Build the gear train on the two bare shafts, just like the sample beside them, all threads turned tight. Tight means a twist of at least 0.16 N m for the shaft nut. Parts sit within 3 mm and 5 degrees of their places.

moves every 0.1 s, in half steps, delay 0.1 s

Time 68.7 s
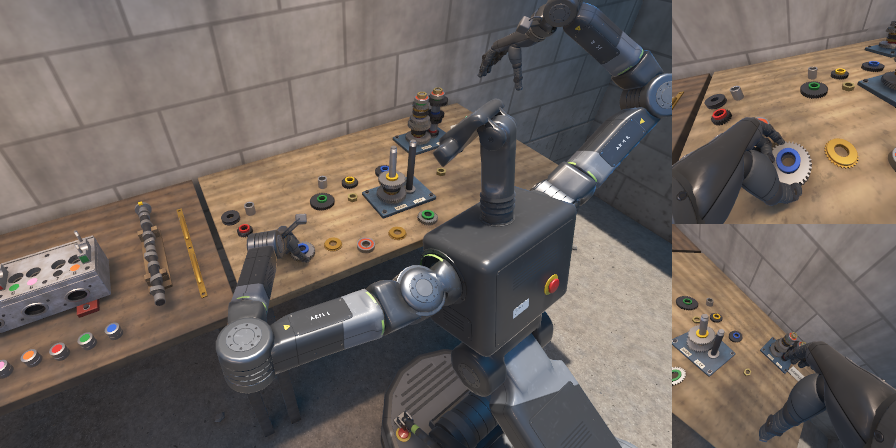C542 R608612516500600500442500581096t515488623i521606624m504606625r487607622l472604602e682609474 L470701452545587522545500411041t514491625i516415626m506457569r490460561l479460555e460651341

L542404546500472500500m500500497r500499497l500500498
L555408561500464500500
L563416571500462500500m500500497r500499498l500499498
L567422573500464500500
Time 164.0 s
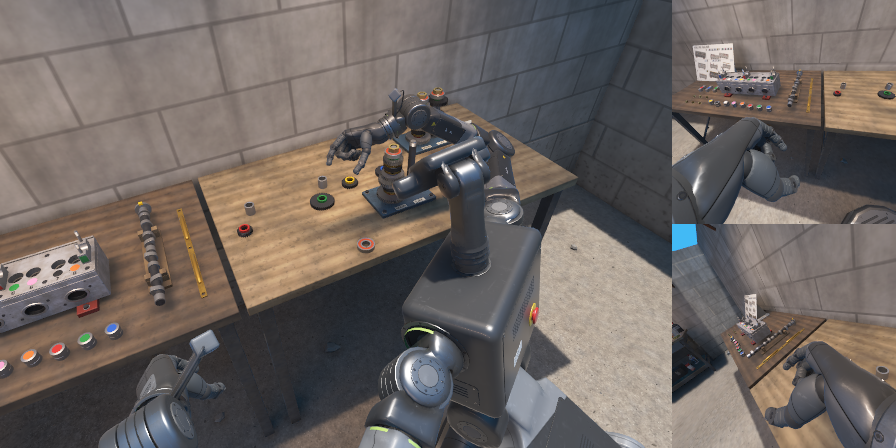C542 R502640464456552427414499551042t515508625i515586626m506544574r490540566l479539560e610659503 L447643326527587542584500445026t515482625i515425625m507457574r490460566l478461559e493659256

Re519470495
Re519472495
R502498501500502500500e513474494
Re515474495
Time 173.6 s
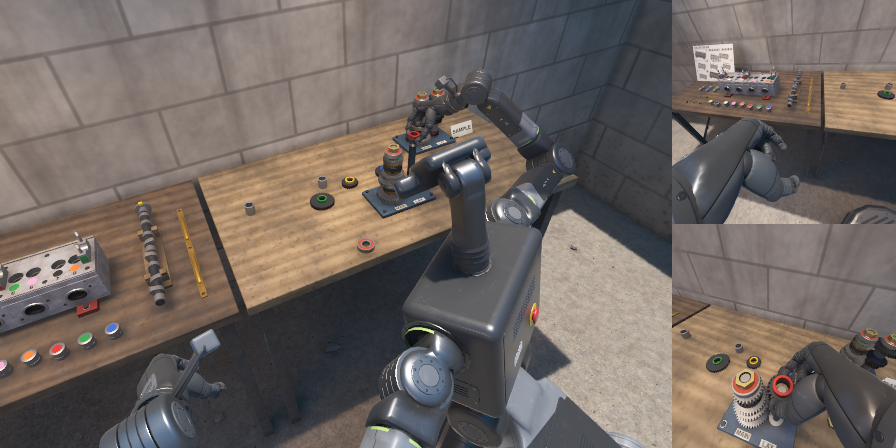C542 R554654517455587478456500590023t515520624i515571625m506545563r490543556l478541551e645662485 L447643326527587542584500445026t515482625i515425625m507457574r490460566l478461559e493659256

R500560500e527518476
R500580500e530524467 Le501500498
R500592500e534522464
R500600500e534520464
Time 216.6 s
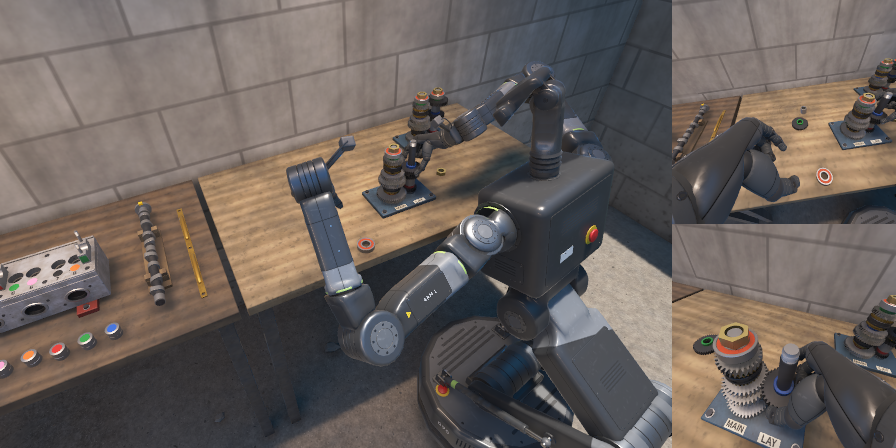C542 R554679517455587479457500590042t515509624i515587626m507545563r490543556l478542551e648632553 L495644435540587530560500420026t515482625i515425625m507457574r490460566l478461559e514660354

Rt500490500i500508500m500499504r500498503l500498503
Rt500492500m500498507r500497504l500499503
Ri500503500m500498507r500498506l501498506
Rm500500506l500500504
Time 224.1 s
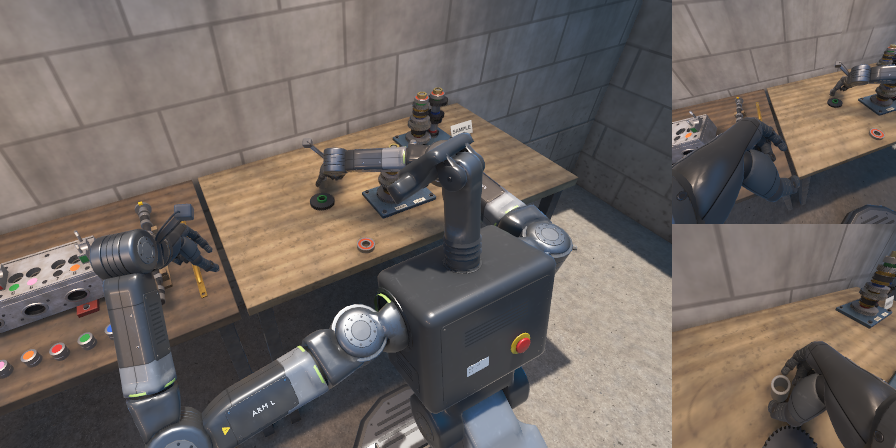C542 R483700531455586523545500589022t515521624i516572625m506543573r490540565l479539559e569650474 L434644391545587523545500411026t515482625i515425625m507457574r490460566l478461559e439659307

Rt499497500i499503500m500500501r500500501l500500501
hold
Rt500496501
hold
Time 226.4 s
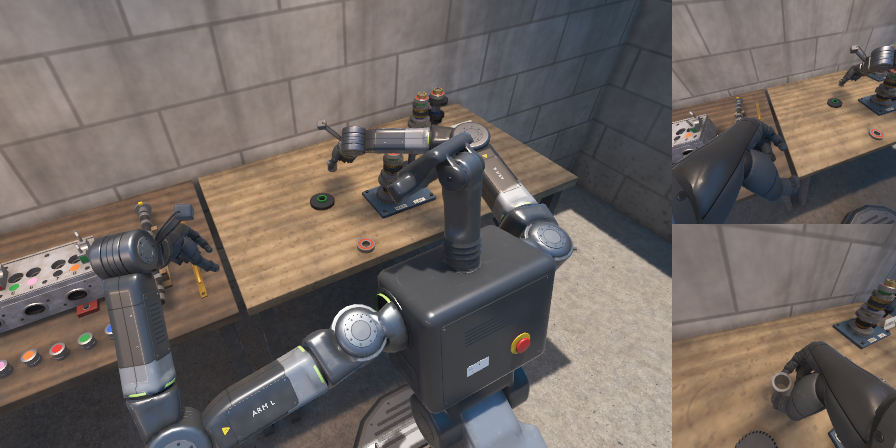C542 R496679529452587514527500596013t515528624i515569625m507544565r490540558l479540552e591638480 L434643391545586523545500411026t515482625i515425625m507457574r490460566l478461559e439659307

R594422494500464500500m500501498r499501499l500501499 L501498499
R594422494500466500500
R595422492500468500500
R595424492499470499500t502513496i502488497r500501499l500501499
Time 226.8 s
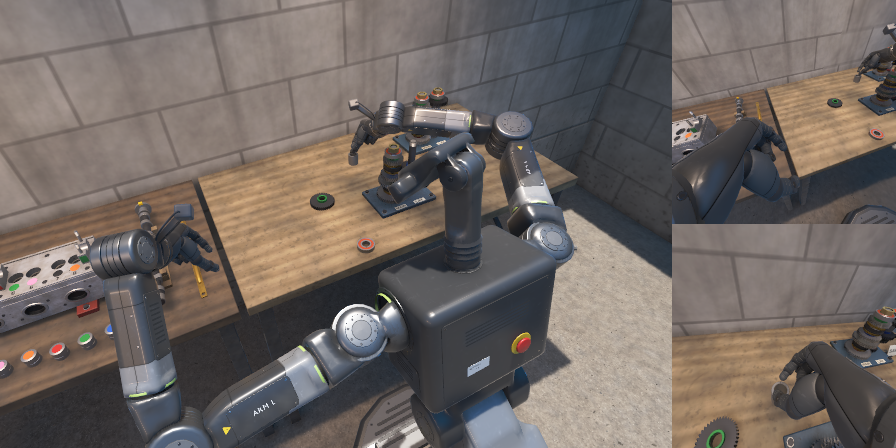C542 R514664528450587502504500600000t516541621i517556622m507545563r490541557l478541551e614634480 L434644391545586523545500411026t515482625i515425625m507457574r490460566l478461559e439659307

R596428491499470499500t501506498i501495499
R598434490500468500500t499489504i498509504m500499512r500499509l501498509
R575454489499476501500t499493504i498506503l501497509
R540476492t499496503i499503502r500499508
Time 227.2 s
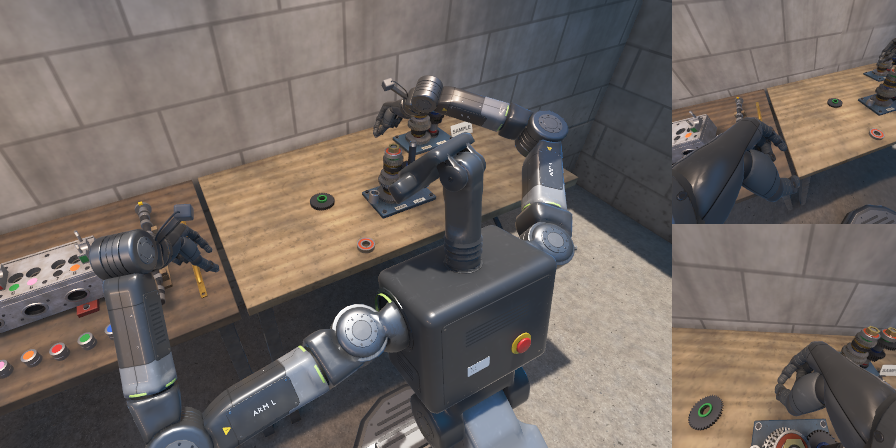C542 R532652525450587493485500599001t515536623i516561625m507543572r490540563l479539558e631634477 L434643391545586523545500411026t515482625i515425625m507457574r490460566l478461559e439659307

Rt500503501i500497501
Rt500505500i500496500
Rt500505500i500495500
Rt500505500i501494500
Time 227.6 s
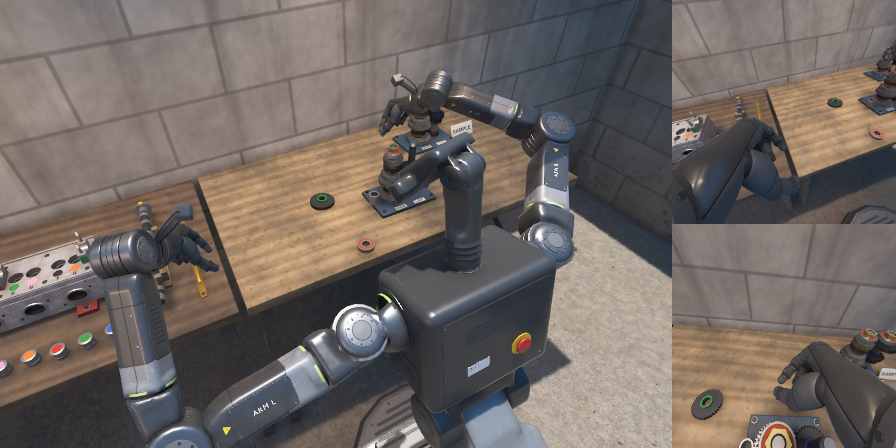C542 R532652525451587492484500599000t515540624i516557625m507544575r490540566l479539560e631634477 L434644391545586522545500411026t515482625i515425625m507457574r490460566l478461559e439659307

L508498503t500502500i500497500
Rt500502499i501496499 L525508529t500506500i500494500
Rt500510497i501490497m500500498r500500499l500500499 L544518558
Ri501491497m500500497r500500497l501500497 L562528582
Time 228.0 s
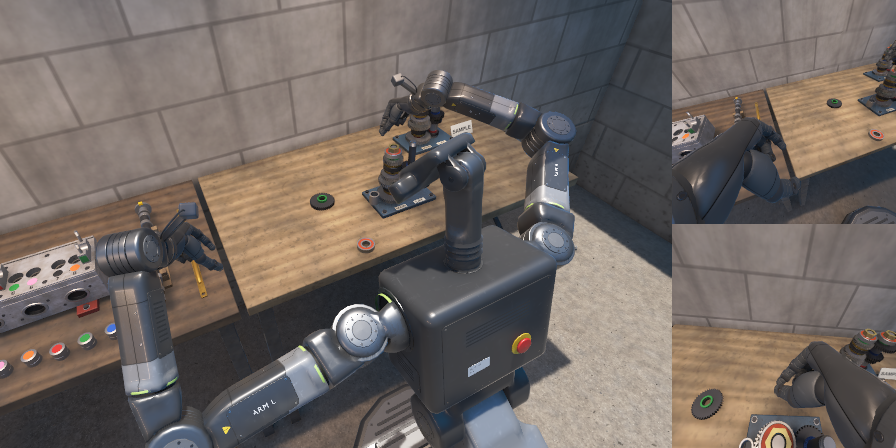C542 R532651524451587492484500599000t515542624i517553626m507544574r490540566l479539559e631634477 L438645396545587522545500411033t515486625i515420625m507457574r490460566l478461559e438659308

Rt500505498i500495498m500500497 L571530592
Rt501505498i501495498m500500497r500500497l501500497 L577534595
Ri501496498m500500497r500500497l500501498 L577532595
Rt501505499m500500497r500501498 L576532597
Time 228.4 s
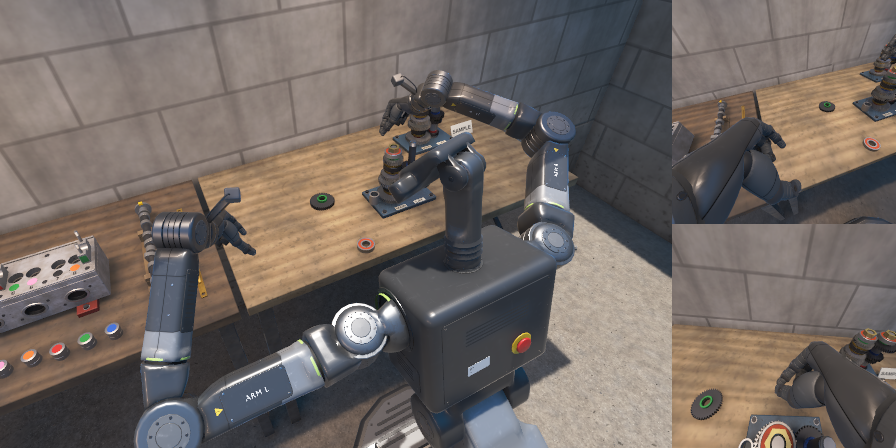C542 R532652525451587492484500599000t515543624i516554626m507544570r490540562l479539556e631634477 L452652414545587522545500411035t515488625i515419625m507457574r490460566l478461559e433655316

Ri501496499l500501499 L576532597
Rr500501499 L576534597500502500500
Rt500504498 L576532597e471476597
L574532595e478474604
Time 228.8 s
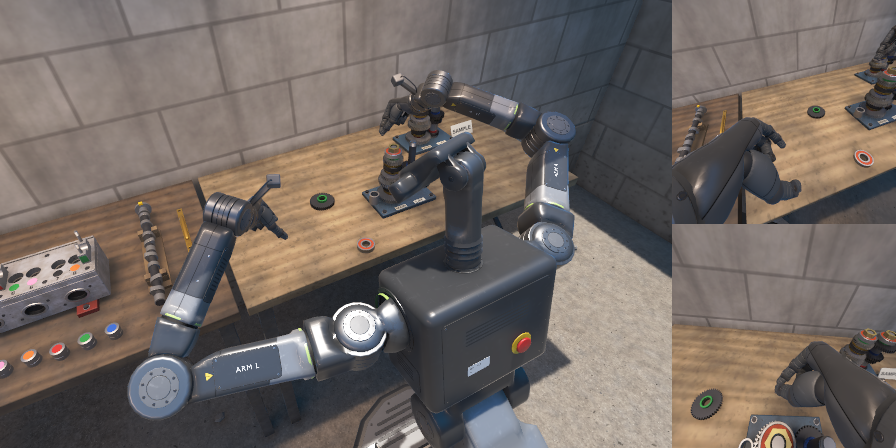C542 R532652525451587492484500599000t515543624i517554626m507544568r490541561l479540555e631634476 L466659432545587521544499410035t515488625i515419625m507457574r490460566l478461559e428651333

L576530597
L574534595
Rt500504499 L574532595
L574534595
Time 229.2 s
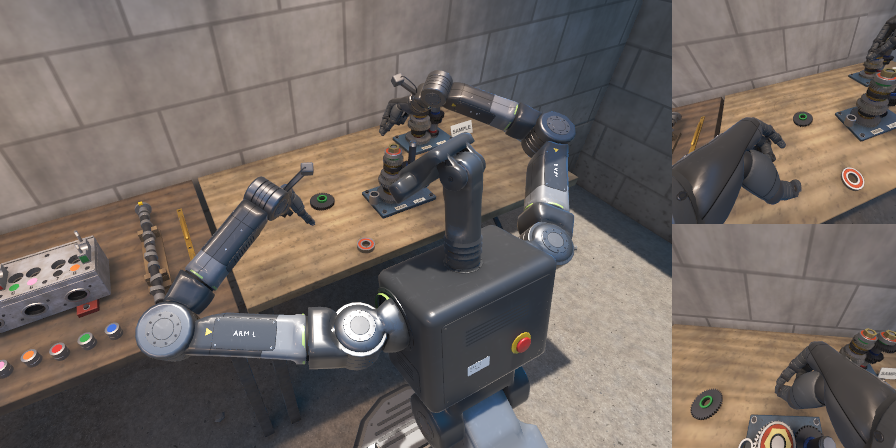C542 R532652525451587492484500599000t515543624i517554626m507544568r490541560l479540555e631634477 L481666451545587521544499410035t515488625i515419625m507457574r490460566l478461559e426648356

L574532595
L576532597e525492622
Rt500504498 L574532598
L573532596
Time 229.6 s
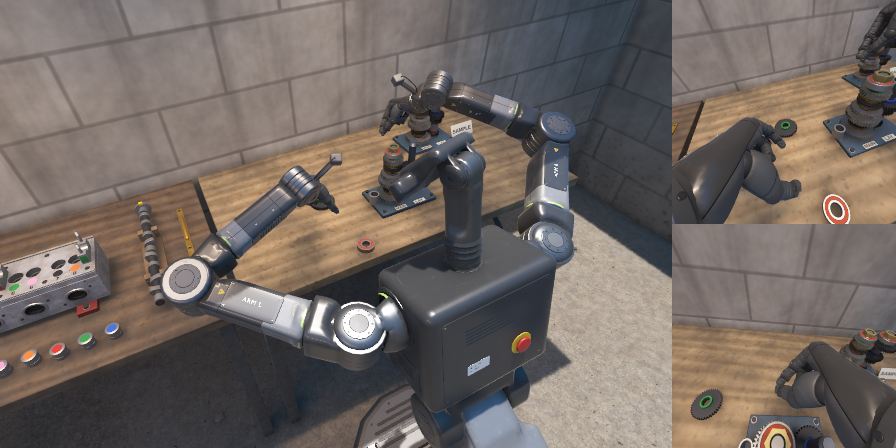C542 R532651525451587492484500599000t515543624i517554626m507544568r490541560l479540555e631634476 L495672469545587521544499410035t515488625i515419625m507457574r490460566l478461559e431646380

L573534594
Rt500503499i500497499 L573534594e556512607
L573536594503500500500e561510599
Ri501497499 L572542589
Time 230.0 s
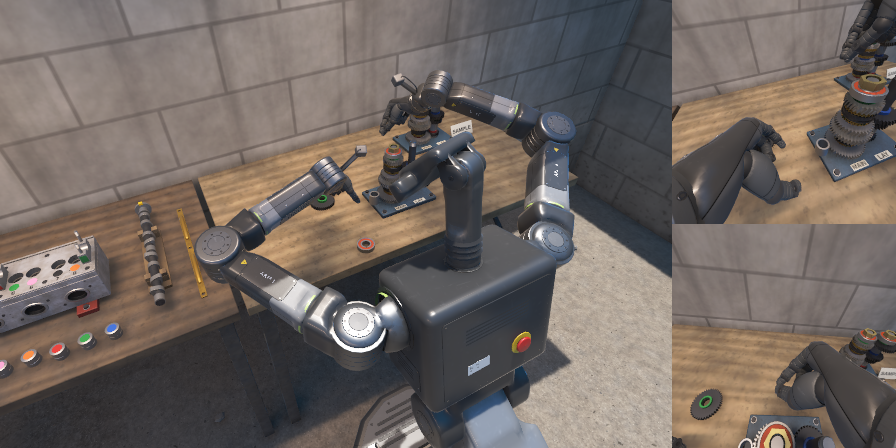C542 R533652525451587492484501599000t515542624i517554626m507544568r490541560l479540555e631634476 L510679487545587521543499410035t515488625i515419625m507457574r490460566l478461559e442648400

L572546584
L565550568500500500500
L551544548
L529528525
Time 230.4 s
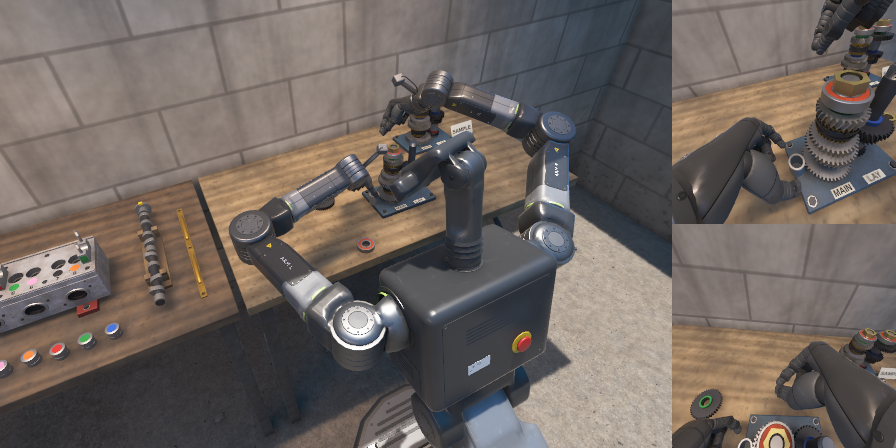C542 R533652525451586492484501599000t515542624i517554626m507544568r490541560l479540555e632634476 L523689501545587521543499410035t515488625i515419625m507457574r490460566l478461559e454653414

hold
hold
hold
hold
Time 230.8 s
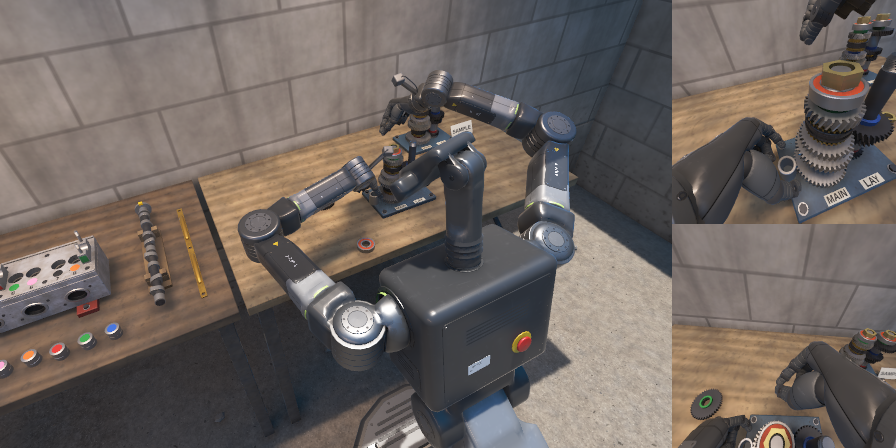C542 R533652525451586492484500599000t515542624i517554626m507544568r490541560l479540555e631634476 L525690502545587521543500410035t515488625i515419625m507457574r490460566l478461559e455654415

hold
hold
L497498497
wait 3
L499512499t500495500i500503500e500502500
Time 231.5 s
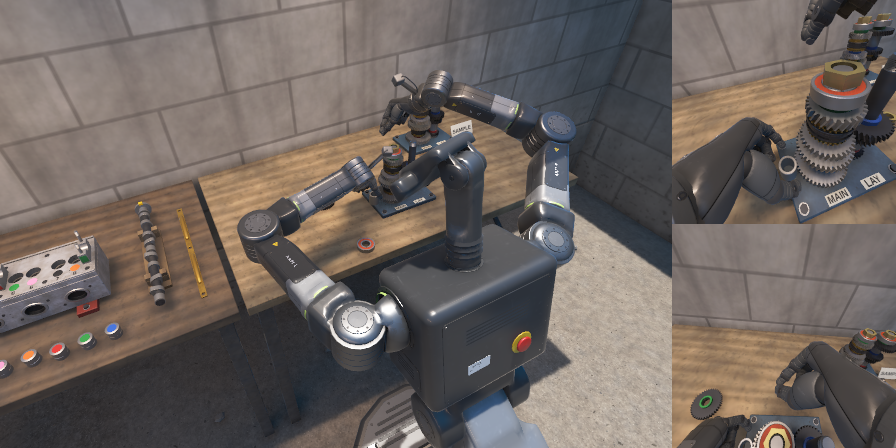C542 R533652525451586492484500599000t515542624i517554626m507544568r490541560l479540555e632634476 L524691502545587521543500410035t515488625i515419625m507457574r490460566l478461559e455654415

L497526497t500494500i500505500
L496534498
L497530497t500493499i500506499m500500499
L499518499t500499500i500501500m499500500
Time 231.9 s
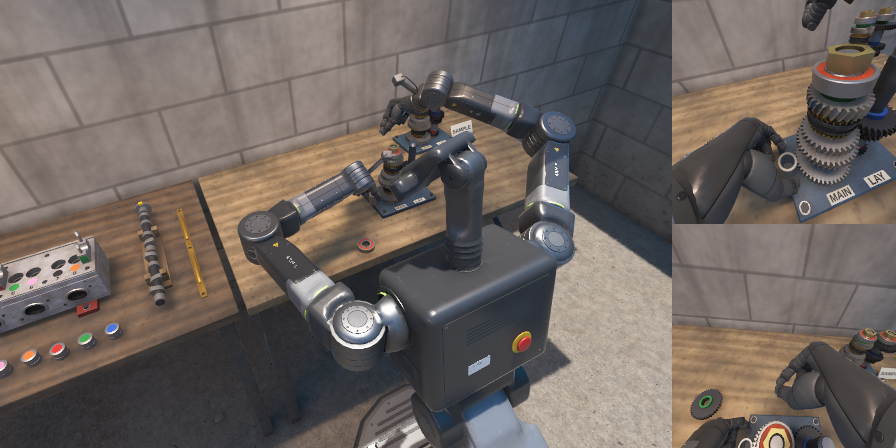C542 R533652525451586492484500599000t515542624i517554626m507544568r490541560l479540555e632634476 L524696503545587521543500410027t515482625i515424625m507457574r490460566l478461559e455657415

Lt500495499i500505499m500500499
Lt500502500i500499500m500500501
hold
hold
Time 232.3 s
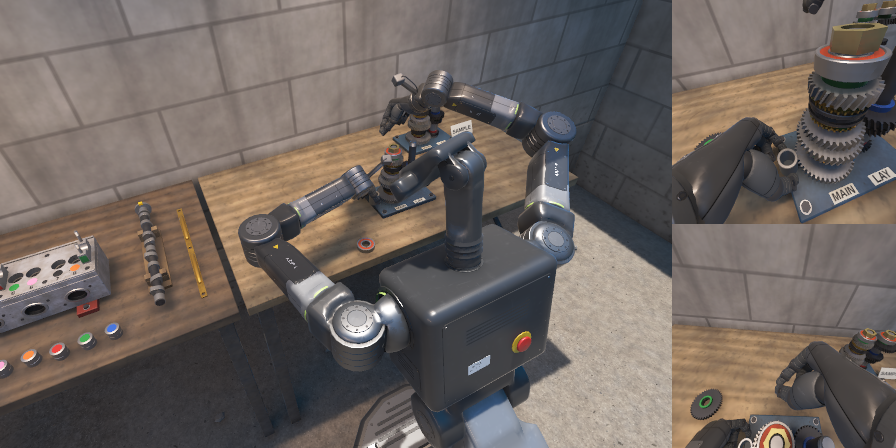C542 R533652525451586492484500599000t515542624i517554626m507544568r490541560l479540555e632634476 L524697503545587521543500410024t515480624i515426625m506457574r490460566l478461559e455657415

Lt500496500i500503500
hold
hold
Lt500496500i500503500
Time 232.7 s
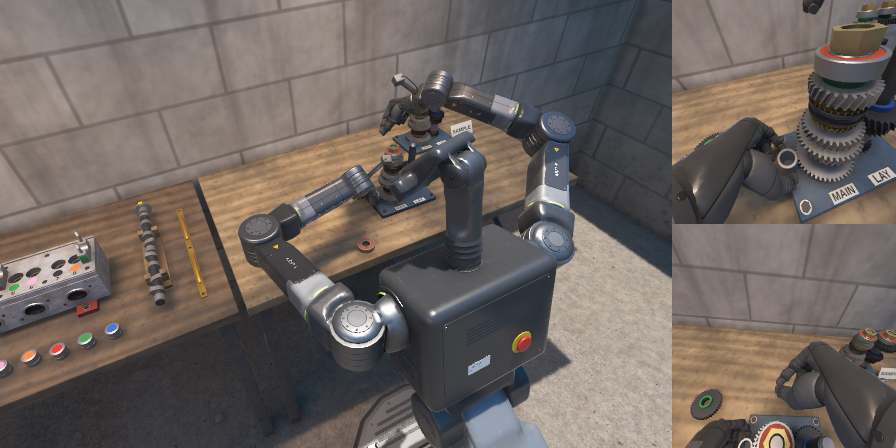C542 R533652525451586492484500599000t515542624i517554626m507544568r490541560l479540555e632634476 L524697503545587521543500410019t515477624i516428625m506457575r490460566l478461559e455657415

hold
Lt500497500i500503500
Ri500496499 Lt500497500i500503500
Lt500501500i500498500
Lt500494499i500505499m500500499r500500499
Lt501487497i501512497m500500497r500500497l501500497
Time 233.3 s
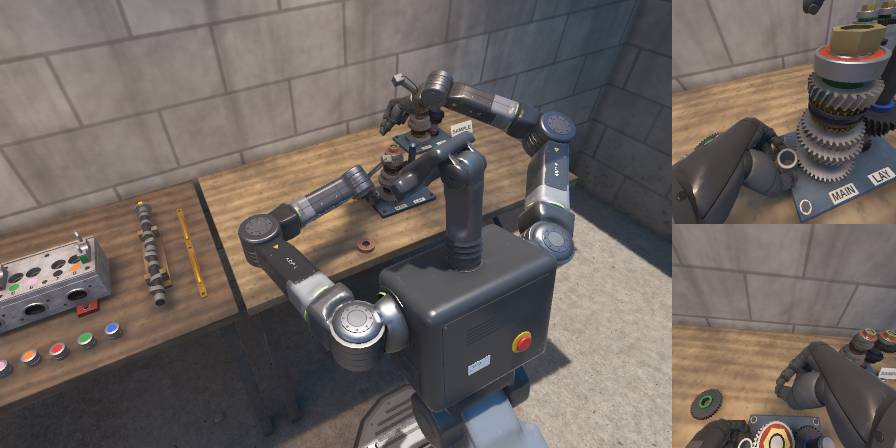C542 R533652525451586492484500599000t515542624i517553626m507544568r490541560l479540555e632634476 L524697503545587521543500410016t515474624i516430625m506457575r490460566l478461559e455657415

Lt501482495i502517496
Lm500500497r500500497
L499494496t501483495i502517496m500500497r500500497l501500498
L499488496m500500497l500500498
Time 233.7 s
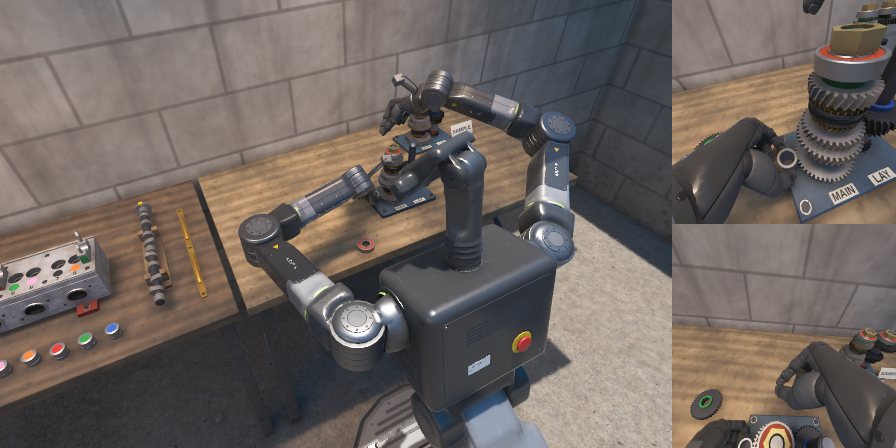C542 R533652525451586492484500599000t515542624i517553626m507544568r490541560l479540555e632634476 L524697503545587521543500410013t515472624i516432625m507457571r490460562l479461556e455657415

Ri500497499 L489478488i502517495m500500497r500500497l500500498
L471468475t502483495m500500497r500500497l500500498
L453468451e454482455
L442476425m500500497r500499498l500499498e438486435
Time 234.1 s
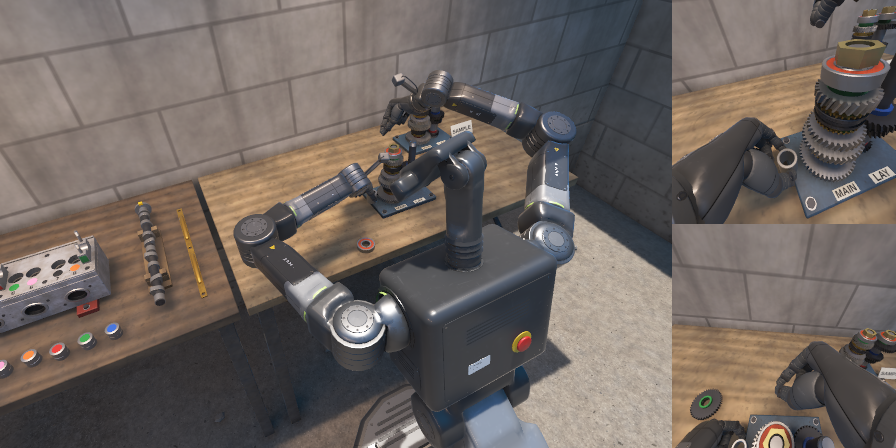C542 R533652525450586491484501599000t515542624i517553626m507544568r490541560l479540555e632634476 L519693499545587521543500410013t515472624i515432625m507457567r491460559l479460553e450655411

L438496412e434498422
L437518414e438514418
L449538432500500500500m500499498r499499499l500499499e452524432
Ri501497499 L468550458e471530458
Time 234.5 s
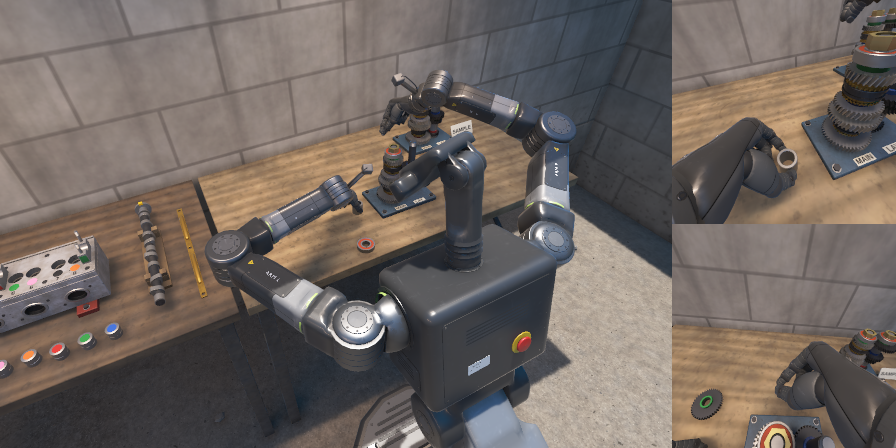C542 R532651525451586492484500599000t515542624i517553626m507544568r490541560l479540555e632634476 L508695484545587522543500410013t515472624i515432625m507456564r490459557l478459552e438656396

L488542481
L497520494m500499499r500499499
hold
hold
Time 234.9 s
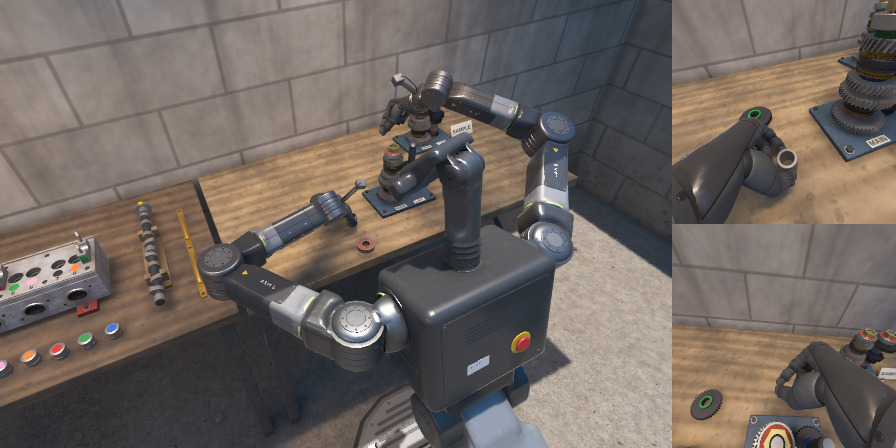C542 R533651525451586492484500599000t515542624i517554626m507544568r490541560l479540555e631634476 L506701481545587522543500410014t515472624i515432625m507455563r490458556l478459551e437660394

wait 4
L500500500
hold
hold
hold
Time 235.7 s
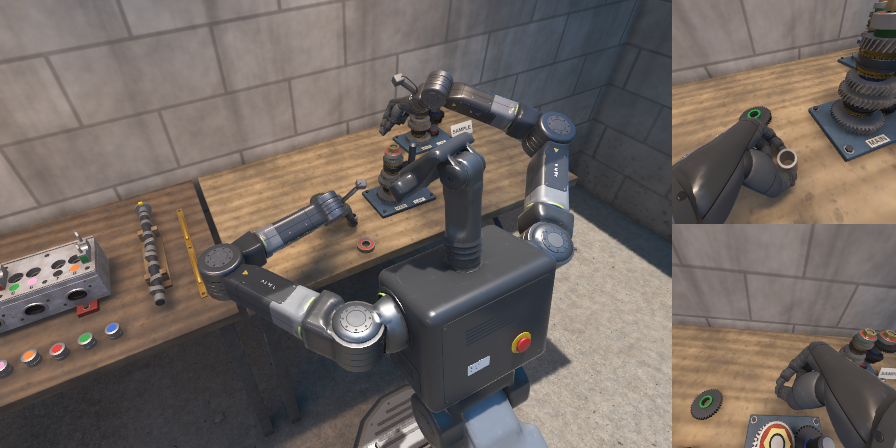C542 R533652525451587492484500599000t515542624i517554626m507544568r490541560l479540555e631634476 L506701482545587522543500410014t515473624i515432625m507455563r490458556l478459551e437660394

Rt501500499i500500499r500500501 Lt500491498i501508498
R496498493t500488501i499512501m500500503r500500502l500500502 Lt499500500i500501500
R475498474500494500500t500474501i498523501m500500505r500498503l501498503 Lt500501500i500499500
R450500451500488500500t500472500i498526500m500500505r500498503 Lt500502500i500499500
R429506429500482500500m500500502r500499503l500499502 L500498497t500502500i500498500
